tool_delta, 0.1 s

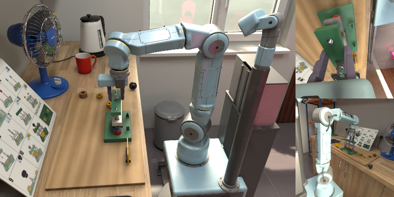R -92 523 819, 0 100 0, 100 0 10, 33. Base. Camera 664, 1 54 84, 100 -1 0

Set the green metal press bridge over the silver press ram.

R500500504500500500467 B500500500
